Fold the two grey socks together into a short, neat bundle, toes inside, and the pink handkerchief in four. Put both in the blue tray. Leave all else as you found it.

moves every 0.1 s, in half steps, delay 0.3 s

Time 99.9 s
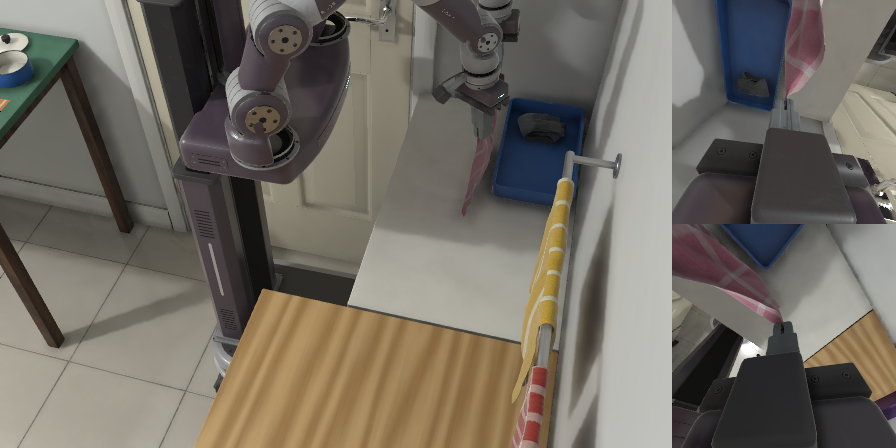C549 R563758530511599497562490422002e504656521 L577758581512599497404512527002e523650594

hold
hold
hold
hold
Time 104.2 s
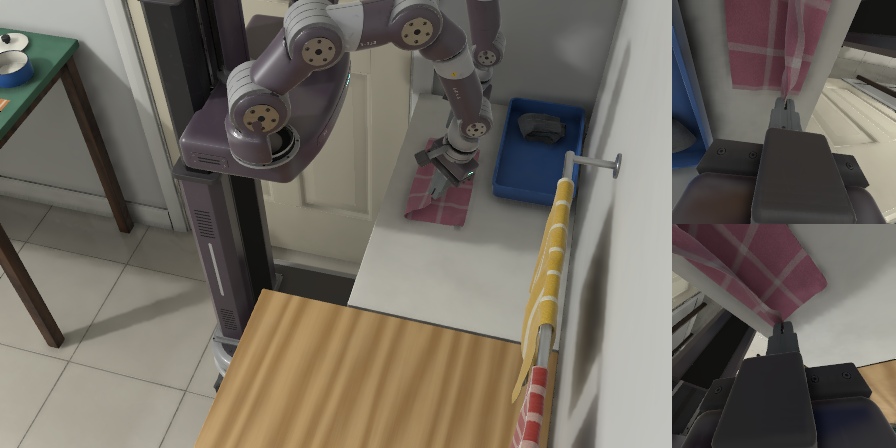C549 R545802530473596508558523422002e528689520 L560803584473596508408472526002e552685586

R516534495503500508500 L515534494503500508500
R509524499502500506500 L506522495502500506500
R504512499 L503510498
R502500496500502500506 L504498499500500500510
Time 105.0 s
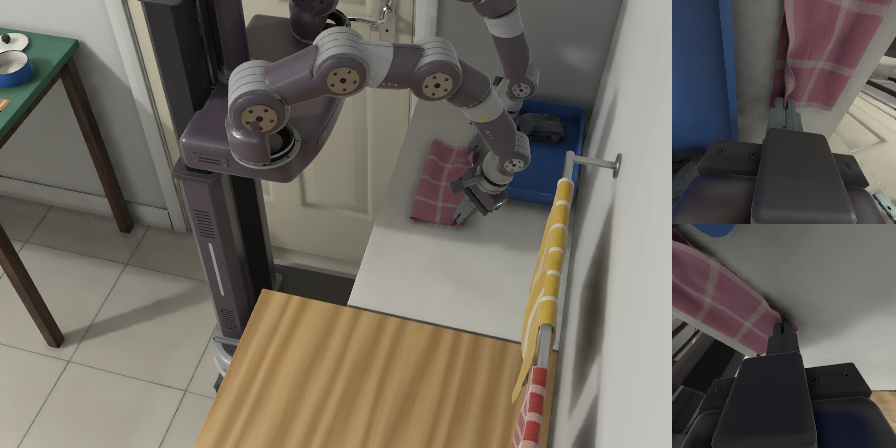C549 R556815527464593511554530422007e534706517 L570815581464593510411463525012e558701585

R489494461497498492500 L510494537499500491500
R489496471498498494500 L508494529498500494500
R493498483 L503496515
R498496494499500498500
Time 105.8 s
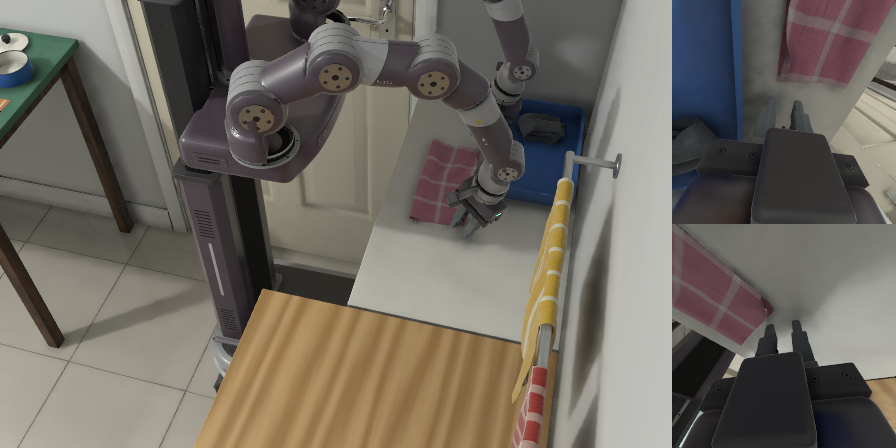C549 R555813517471595509558525422024e533701512 L575814590470595508409469526024e558698591

L497498500
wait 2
R498478494498500497500 L499476506498500494500
R492456486494500495500 L500456510497498490500
R473442466493508493500 L494450509499488488500
R451442446494520492500 L491456504499478488503
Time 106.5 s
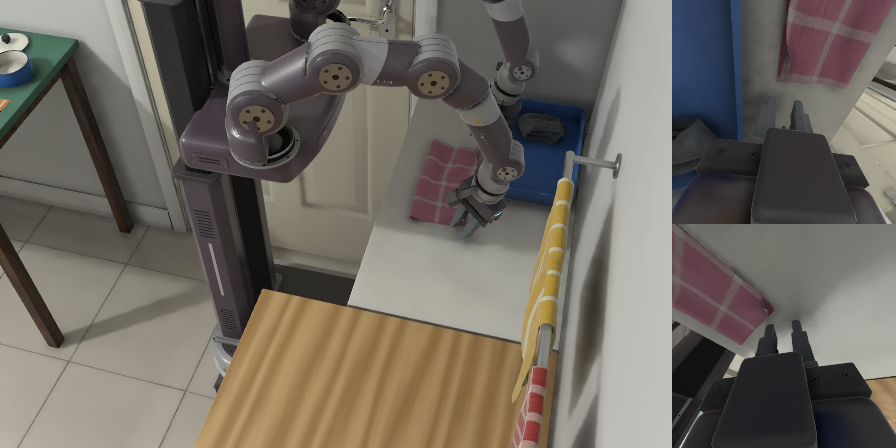C549 R554810516472596507558523422024e532699512 L575810591473596507408472526024e558695592

R435454428495528494500 L489470498500466490500
R424466419496534495500 L487486492501460494505
R419470416496538495500 L486494491500458497500
R418472414496538495500 L486496491502456496505
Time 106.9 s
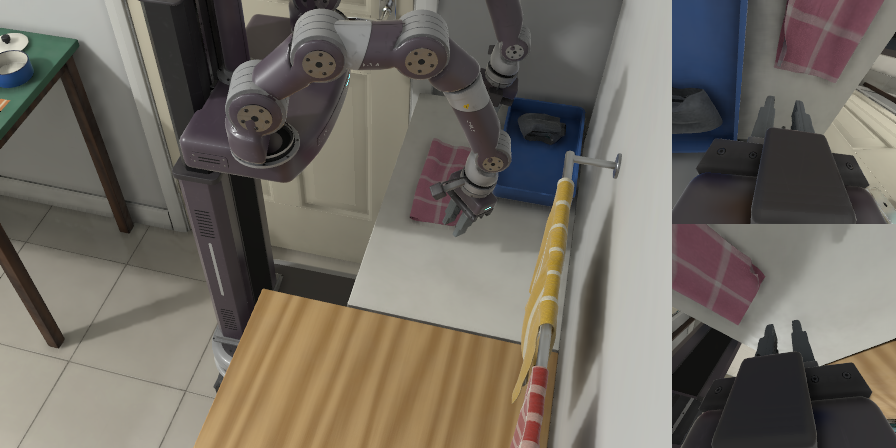C549 R546801506478597507549517414024e525684505 L574803592480598503403479511027e554685594

R416472415495538494500 L486496491502456496500
R417474417494538495500 L486496491502458496504
R416476415495538496500 L485496493502456496500
R416478415495538496500 L485496493503456498503
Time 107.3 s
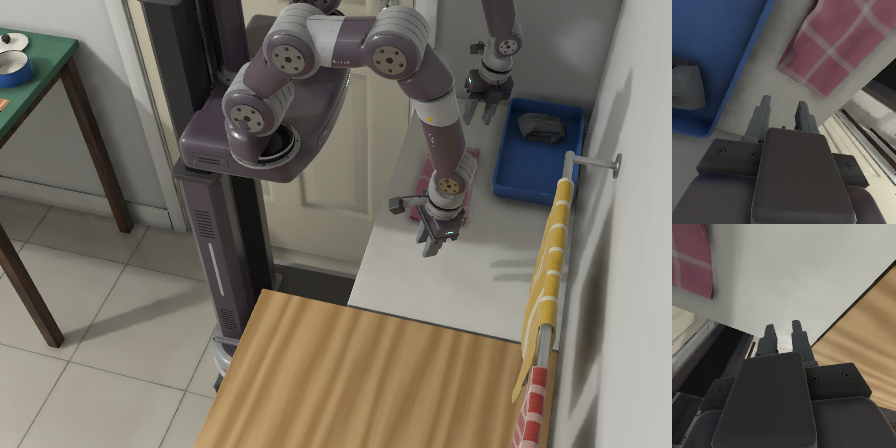C549 R529795487486598510523513404024e513673490 L571802590482598498404482479037e552682595

R415478413493540497500 L487498492505456496500
R415480413493540497500 L486500491505456496500
R415482413490540497500 L486500491503456498500
R415484413492540499500 L484500492503456498503
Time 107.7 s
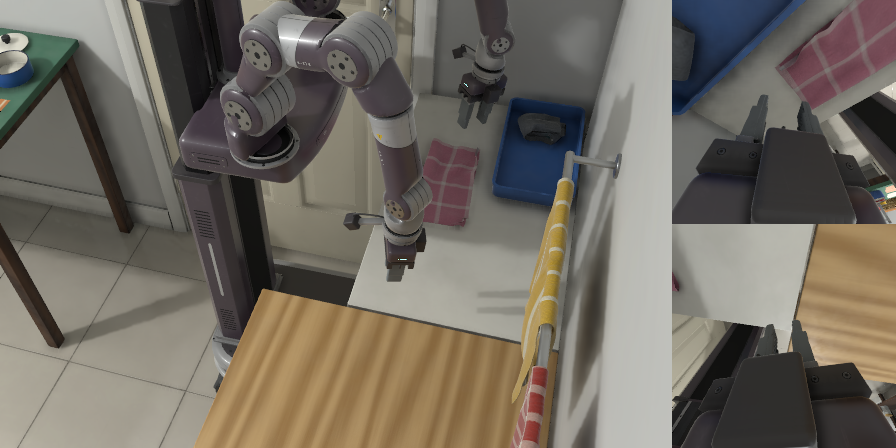C549 R509789466493599510491510401024e499667477 L568802588486599496418486444044e551680595

R415484413492540499500 L485502493503456498500
R414486412492540499500 L485502493504456499500
R412486413490540500500 L487502492504456499500
R413488415491540501500 L487502492504456499500
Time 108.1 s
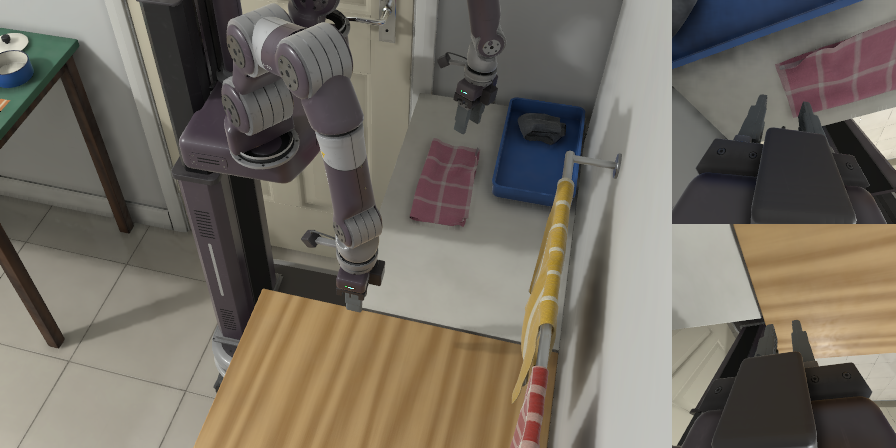C549 R494786450498600507466506406024e483664468 L565803586489599495438489422047e549679593

R427488427492534503500 L488502494504462499500
R443490445494526502500 L489502495503472500500
R469494471496514501500 L494500499500486500500
R489496491 L498500501500496500500
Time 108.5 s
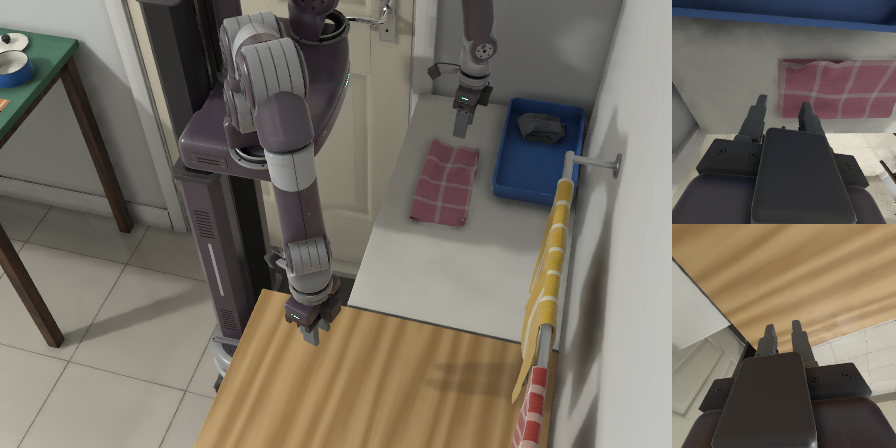C549 R477784432500600502441502419024e470664461 L563803584492600495467493406047e549679591

hold
R498498501
hold
hold
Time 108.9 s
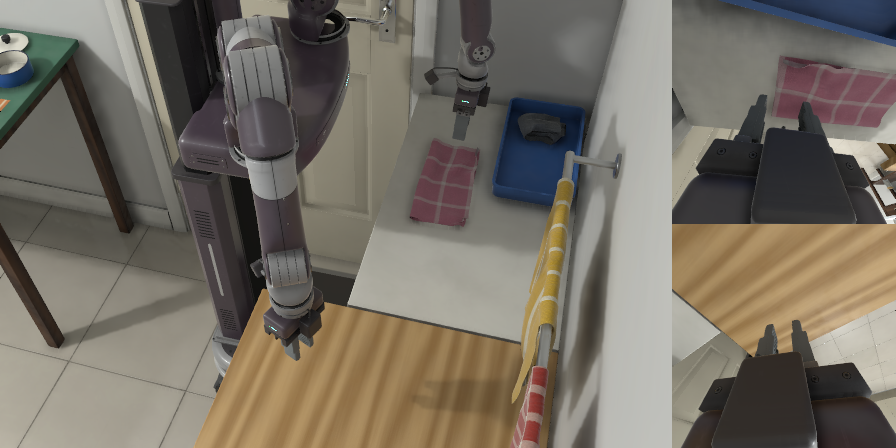C549 R474783428500600500436500423024e468664460 L562804583492600495473493404047e549679590

L498498504
R498498504
hold
L500500503
hold
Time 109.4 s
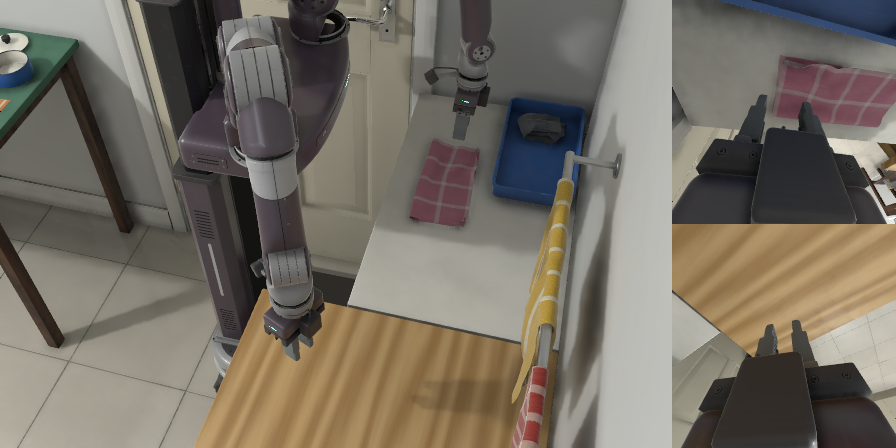C549 R474783428500600500436500423024e468664460 L562803584492600495473493404047e549679591

hold
L492518503500498500500
L487538502500496500500
L488552501
L491554501
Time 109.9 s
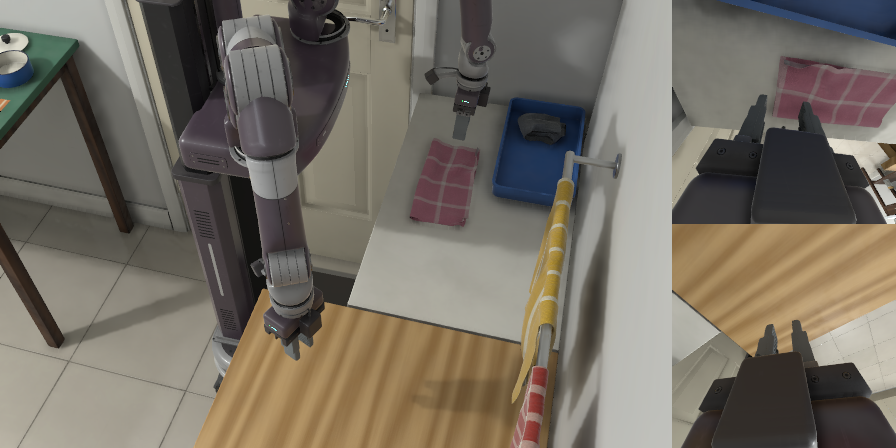C549 R474783428500600500436500423024e468664460 L562805584492600495473493404047e549680591

L494546502
L498532501
L499514498
L498506494499500498492
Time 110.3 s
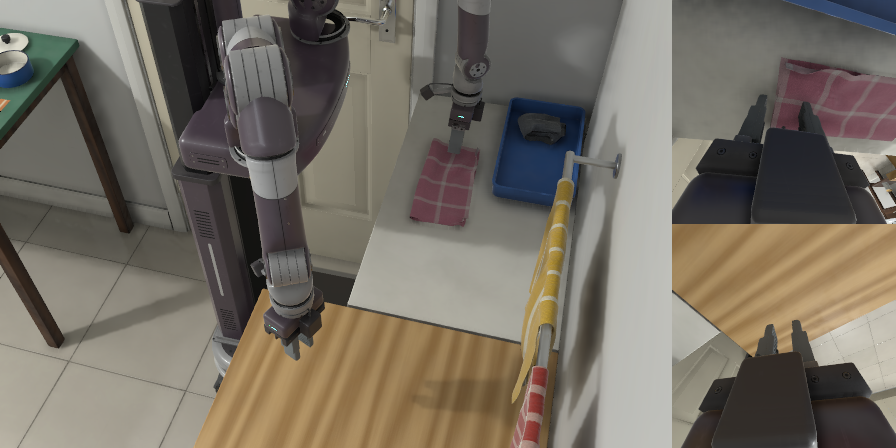C549 R474783428500600500436500423024e468664460 L560817584491600496474493404047e552691590

L496506491
L497504485498500501485
L496504481
L497504482497500502490
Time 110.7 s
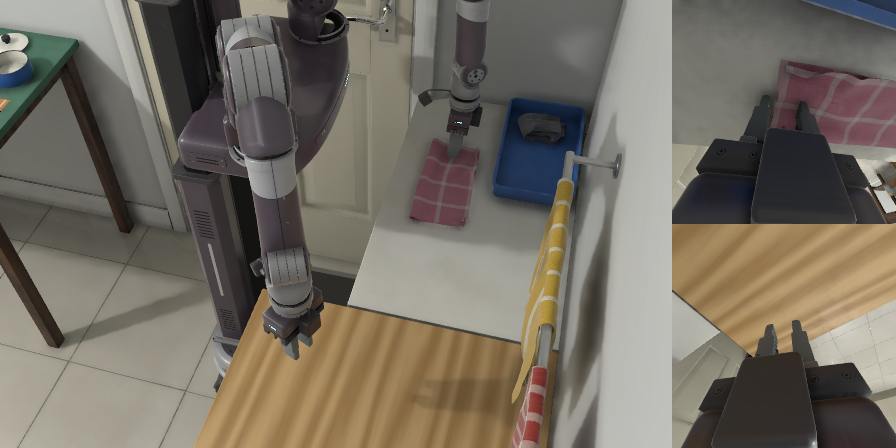C549 R473783428500600500436500423024e468664460 L559818583493600496475495403041e552692589

L498504484497500502490
L498504487497502502492
L500504493498502501492
hold
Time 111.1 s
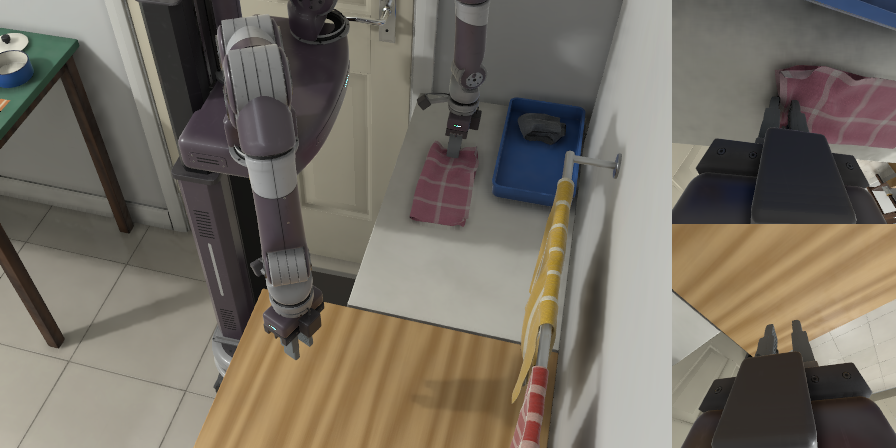C549 R473783428500600500436500423024e468664460 L558818580492600496475494403015e552692586

L501504502498500501495
hold
hold
L497486492
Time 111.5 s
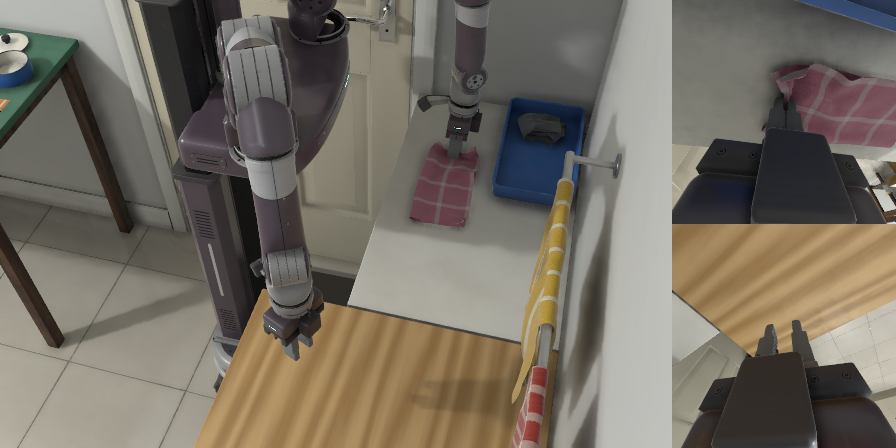C549 R473783428500600500436500423024e468664460 L558818579492600496475494403004e551692585

L493466480502500499500
L489446471505500496500
L486434463508500497500
L483436453510502497500
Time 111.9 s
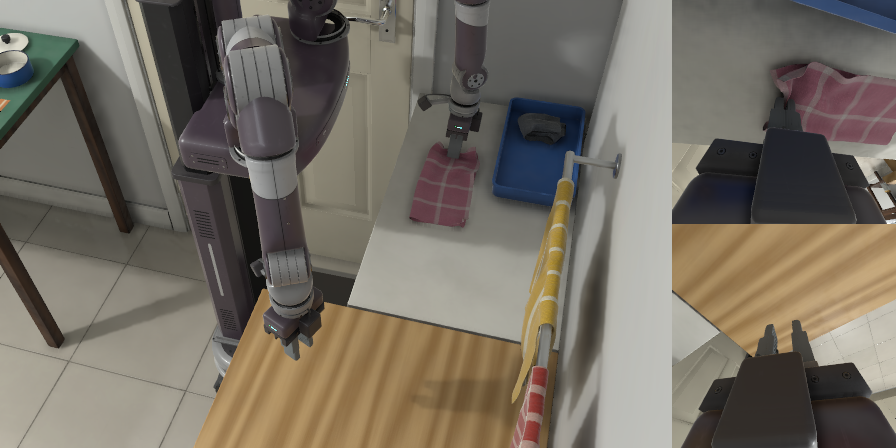C549 R474783428500600500436500423024e468664460 L558815577492600496475494403003e550689583

L482442444516502495500
L480454438521502492500
L479468434525502490500
L477486430526500488500
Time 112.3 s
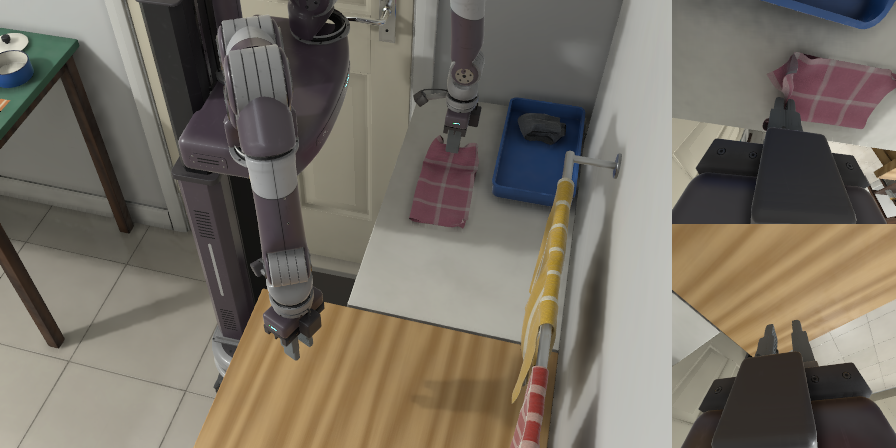C549 R474783428500600500436500423024e468664460 L555801566495600505474503404003e543676572

L478504432525500487500
L480522435523502488500
L483536439522502489500
L482540441519500491500
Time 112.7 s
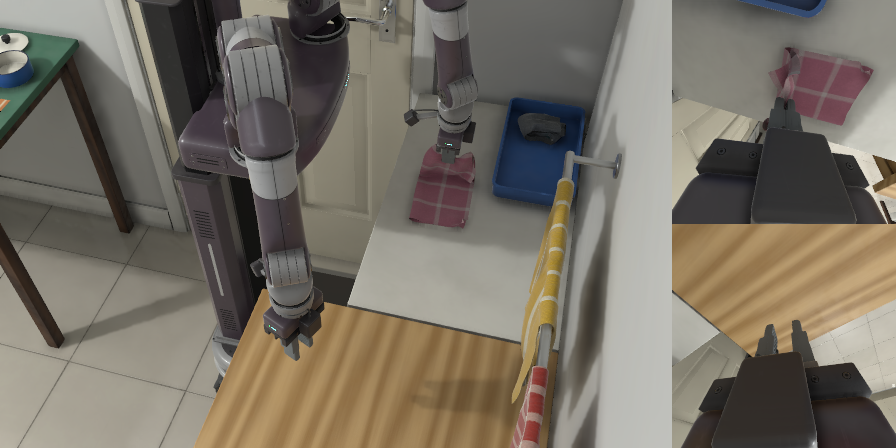C549 R474783428500600500436500423024e468664460 L550798551504597524474524407003e531677555

L482542444519500491500
L484542450517500493500
L484540457511500495500
L490534473505500496500
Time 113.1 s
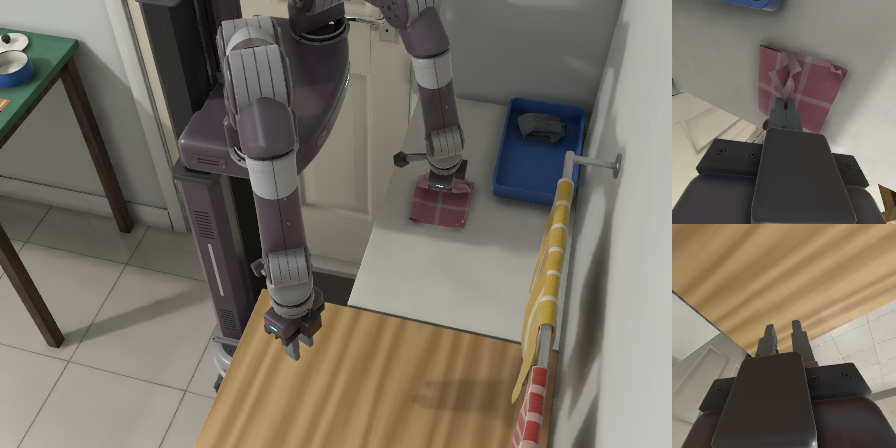C549 R474783428500600500436500423024e468664460 L547807537510591540475541412003e524692540

L495526486
L497512492
L496500491496500501510
L494498485490500503506
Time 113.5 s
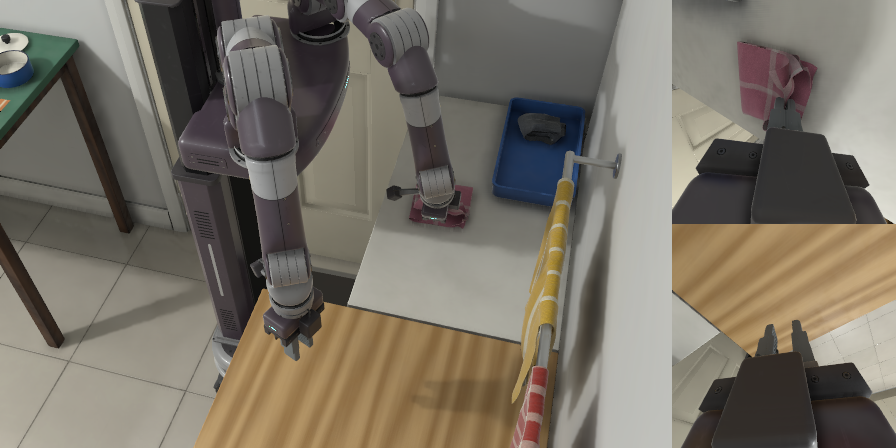C549 R474783428500600500436500423024e468664460 L545814530513588546477548415003e521704535

L491500477477502506513
L488504469461502514500
L487506465450500516500
L489504468459500512500
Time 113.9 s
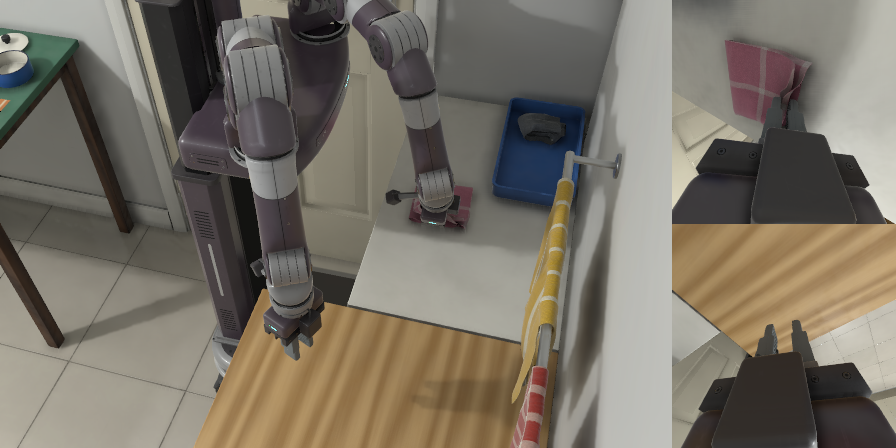C549 R474783428500600500436500423024e468664460 L544815526511592538475539411021e521702535

L493498473476500505500
L495498484490500503500
hold
hold
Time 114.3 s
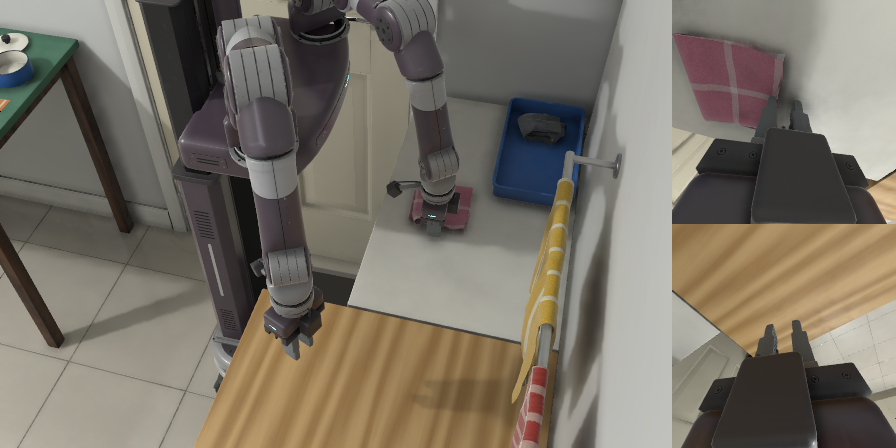C549 R474783428500600500436500423024e468664460 L542816519504599511473512404022e524696539

hold
hold
hold
L495478494
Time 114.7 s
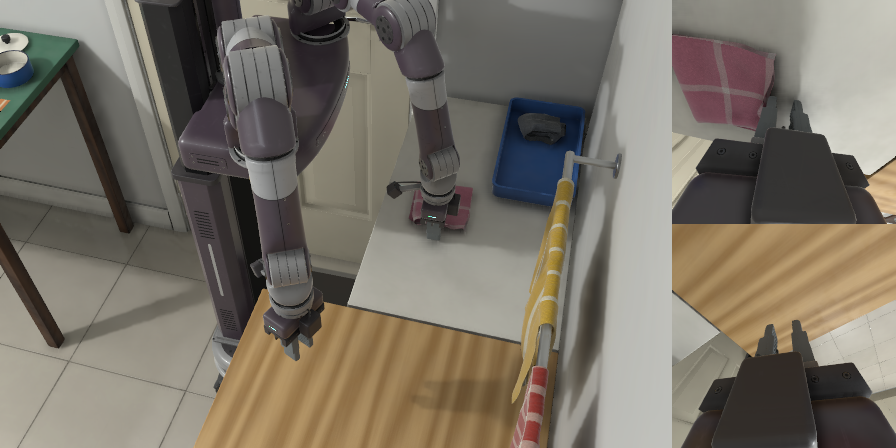C549 R474783428500600500436500423024e468664460 L541816518503600510473510404022e524696539

L495458489497500500500
L498438501494500502500
L504432526491500504512
L516446563489500505500
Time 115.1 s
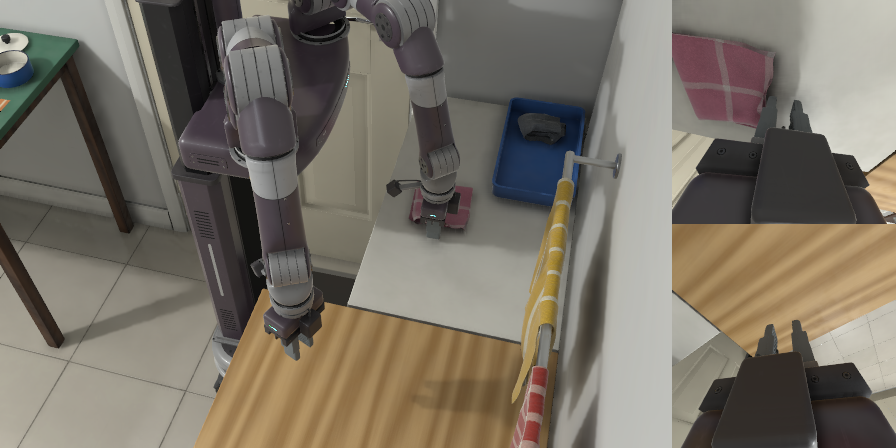C549 R474783428500600500436500423024e468664460 L541812517503600509473509404022e523692539

L525472593489500505521
L532494608489500505500
L530508606489500505506
L525514588491500504500
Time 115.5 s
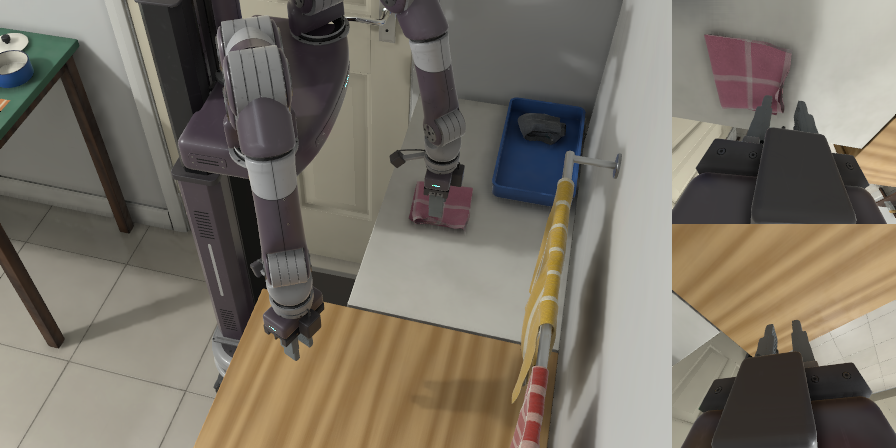C549 R474783428500600500436500423024e468664460 L544801528500600501473501404055e527679550

L518514566495498504500
L508508539497500502500
hold
hold
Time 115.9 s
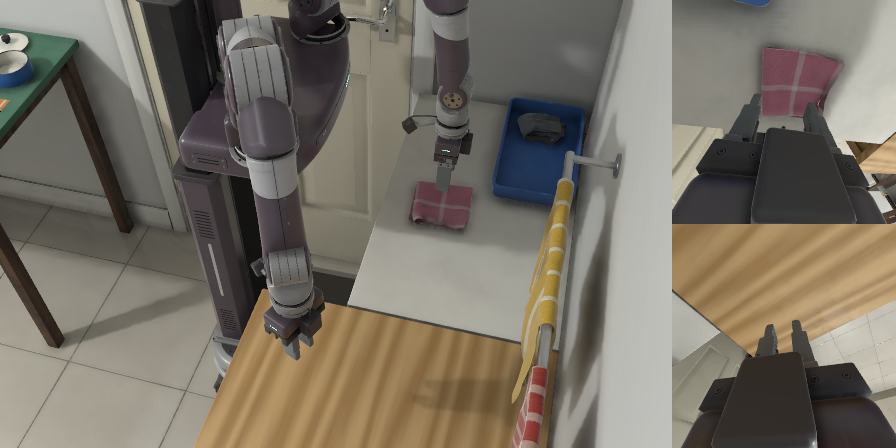C549 R474783428500600500436500423024e468664460 L550803547496600494473493404061e536679564

hold
L498520501502496499500
L501540502500492500500
L501552502500494500500
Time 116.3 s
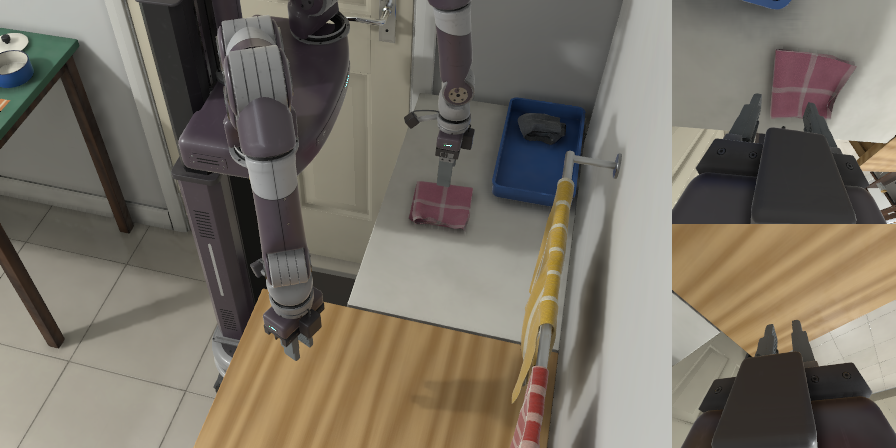C549 R474784428500600500436500423024e468664460 L550804549496600493473492404061e537679565

L498554501500496500500
L498544501
L500530500499498498500
L500514497
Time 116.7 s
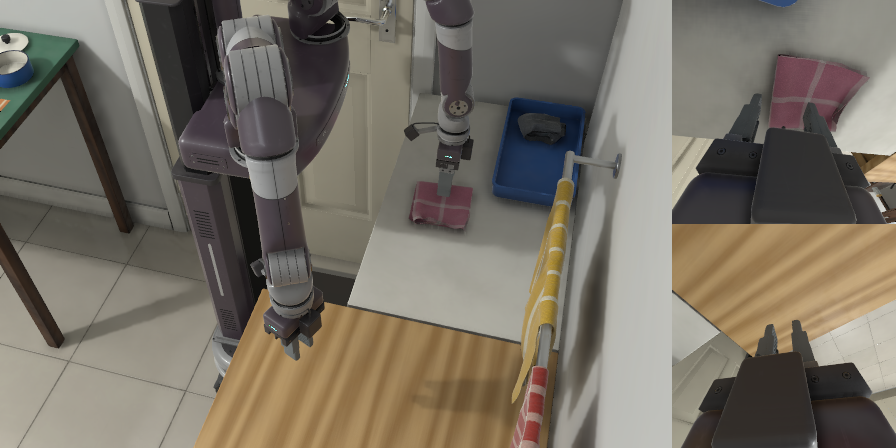C549 R474783428500600500436500423024e468664460 L550816549495600494477493403061e539689563

L496506495500500500491
L495506489
L495506484497500502485
L495506479
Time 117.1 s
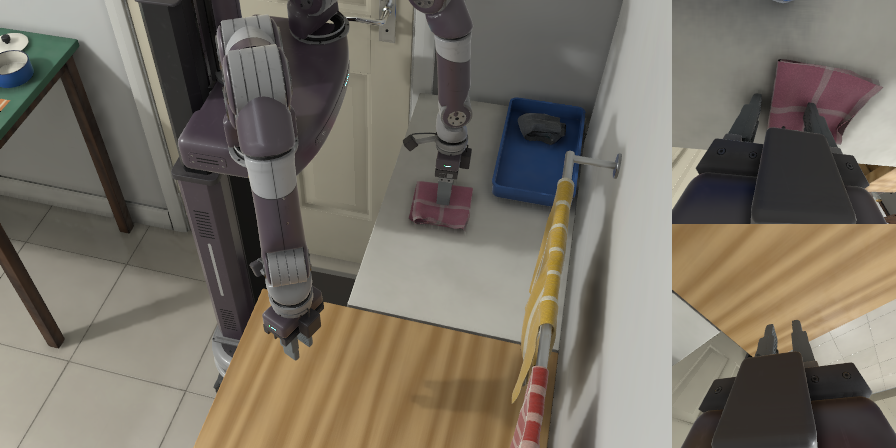C549 R473783428500600500436500423024e468664460 L550818548497600494478494403053e539693562

L498506477497502502490
L497506475497502502490
L498506477497502502490
L499504481497500502490
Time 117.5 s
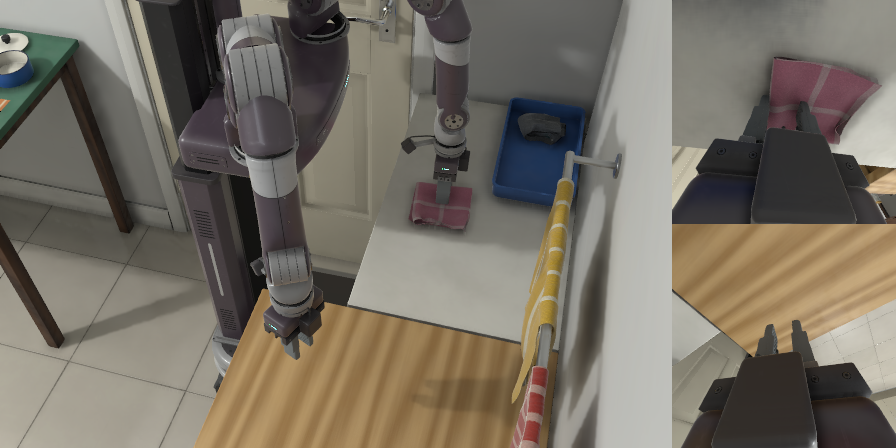C549 R473783428500600500436500423024e468664460 L549818546497600495478494403030e539693559

L500506483495500504490
L501504492497502502490
L503506493496502501490
L500506497498500501494
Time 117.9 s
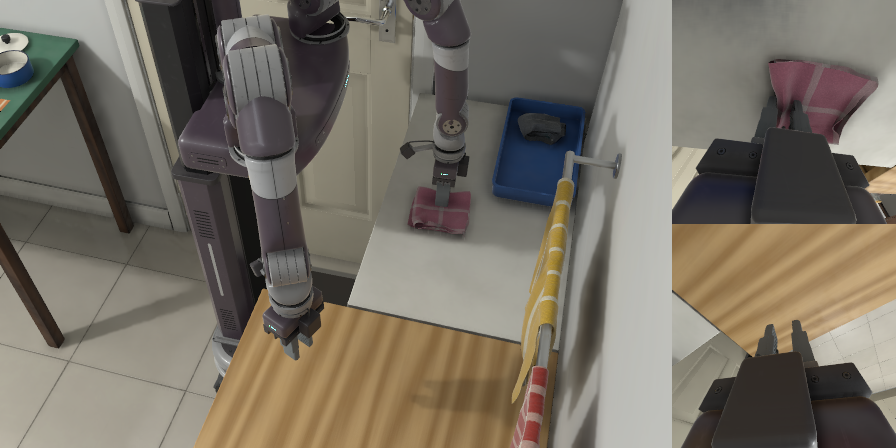C549 R473783428500600500436500423024e468664460 L548818543497600494478493403013e538693557

L500504500498500501494
L500506503
hold
hold
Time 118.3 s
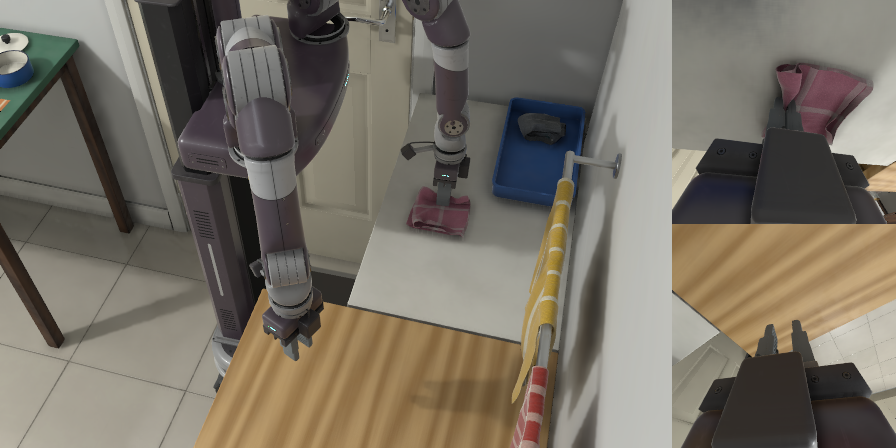C549 R473783428500600500436500423024e468664460 L548818542496600493478492403005e538693558

L498486494501500502490
L495462484
L491438474500500500500
L490422470
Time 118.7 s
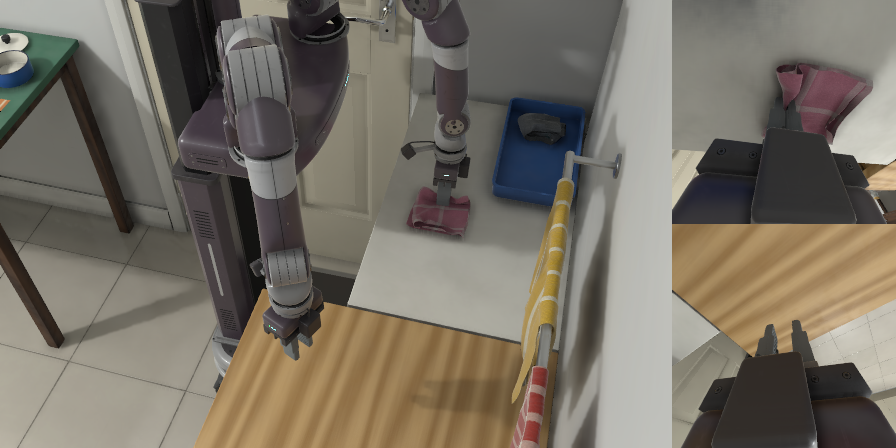C549 R473783428500600500436500423024e468664460 L548817541496600493478492403003e537692558

L497412472
L505410476
L519410481
L535414490
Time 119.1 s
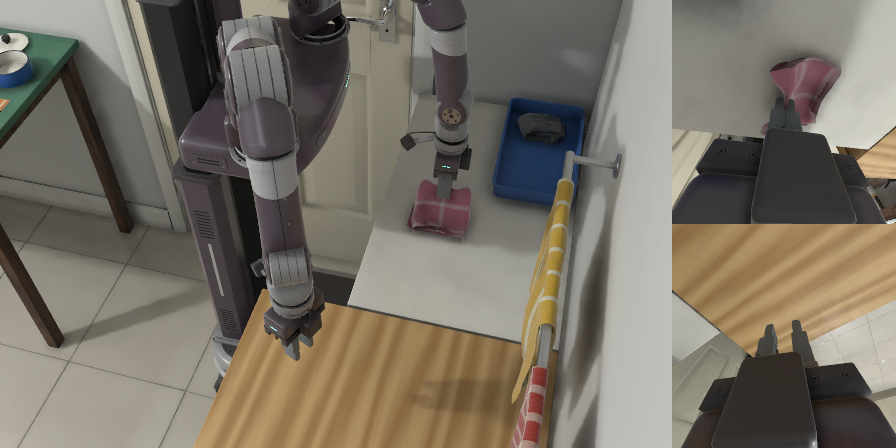C549 R473783428500600500436500423024e468664460 L548801534496600493478492403003e533678556

L556432506
L577454518502502499500
L590474526500504497500
L592488532
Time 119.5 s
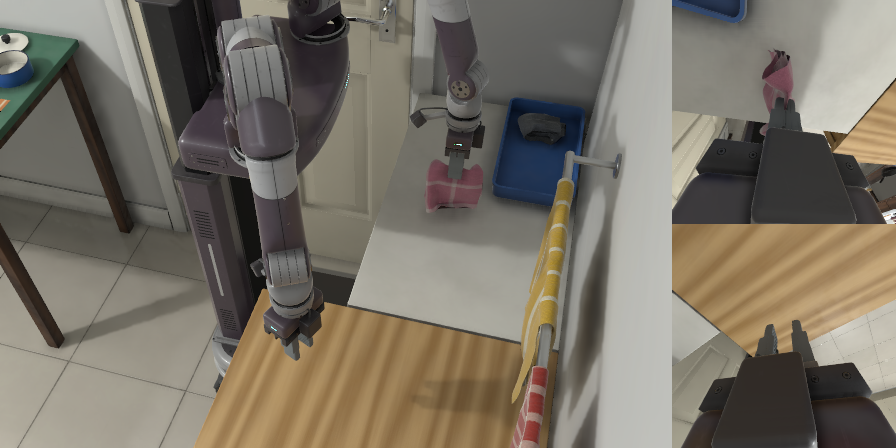C549 R474783428500600500436500423024e468664460 L555784532496600493478492403003e530667562

L593494533500502497500
L592494532
L591494533499504496500
L590494531
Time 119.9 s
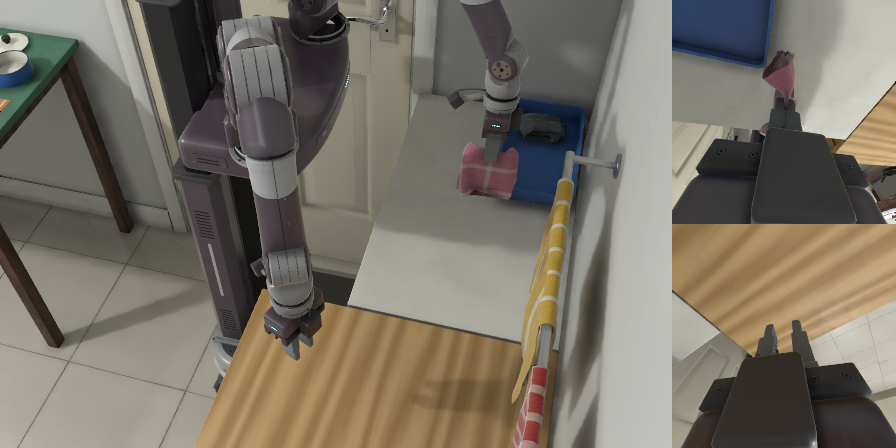C549 R474783428500600500436500423024e468664460 L578780539496600493475492403003e539670568

L577494528
L558496522499502498500
L531498512
hold
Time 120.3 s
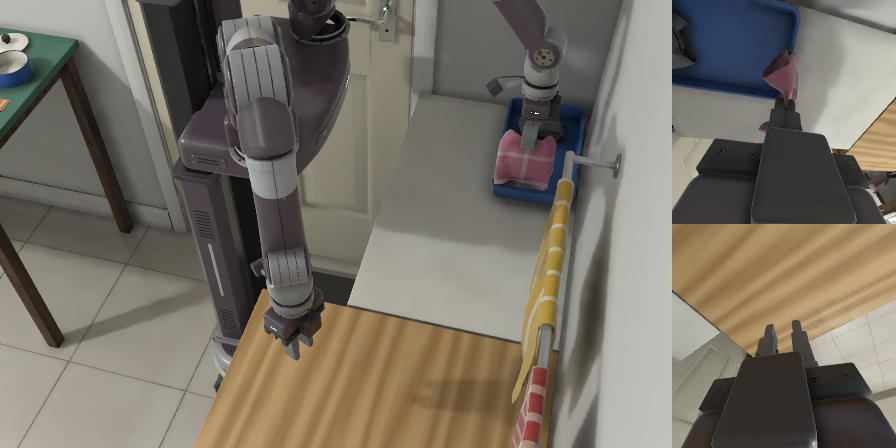C549 R474783428500600500436500423024e468664460 L594779544497600493474492404003e547678573

hold
hold
L500498503
hold
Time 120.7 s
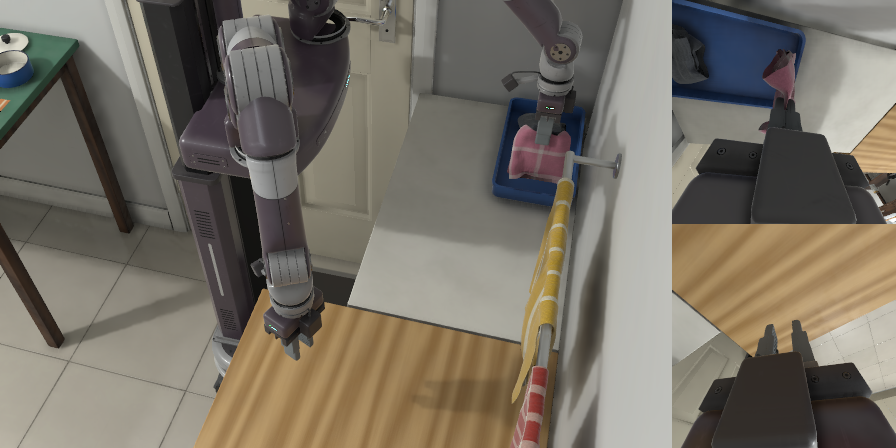C549 R474783428500600500436500423024e467664460 L598779546498600492473492404003e549680574

hold
hold
hold
hold
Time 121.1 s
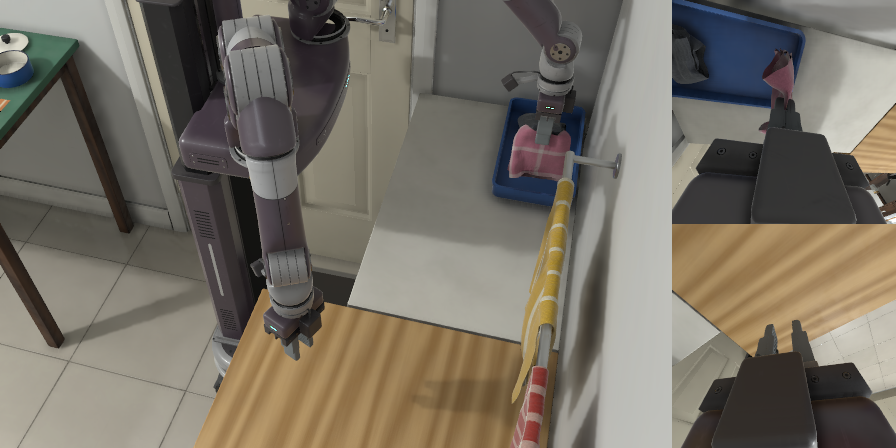C549 R474783428500600500436500423024e468664460 L598779546498600492473492404003e549680574

hold
hold
hold
hold
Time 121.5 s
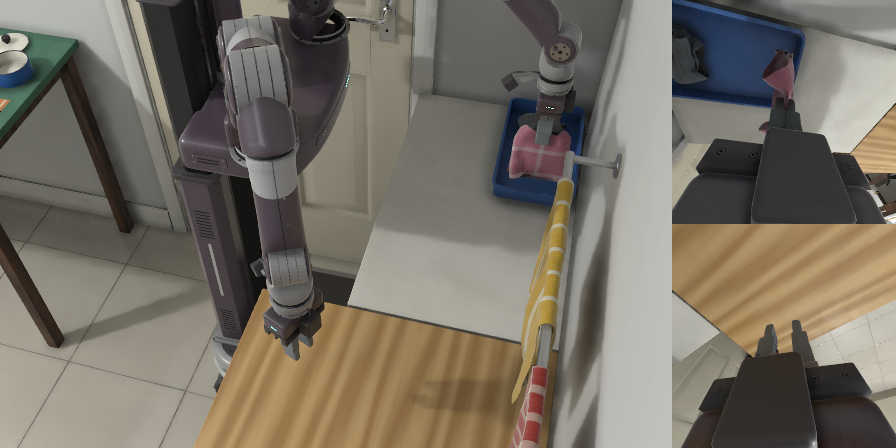C549 R474783428500600500436500423024e468664460 L598779546498600492473492404003e549680574

hold
hold
hold
hold
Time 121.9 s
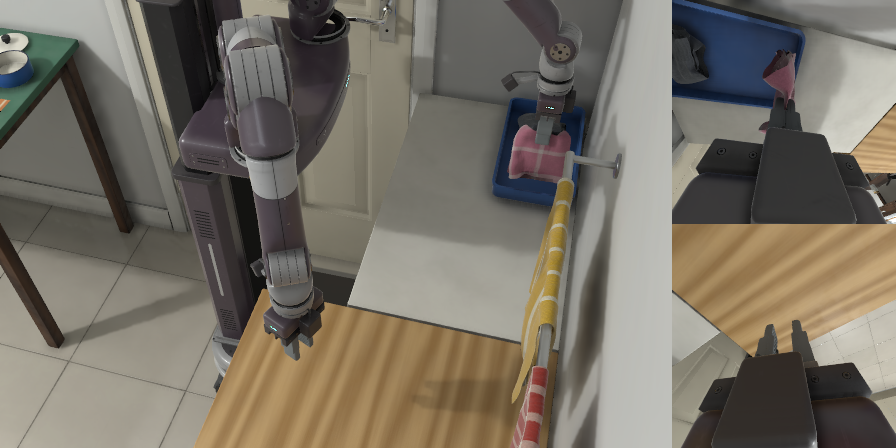C549 R474783428500600500436500423024e468664460 L598779546498600492473492404003e549680574

hold
hold
hold
hold
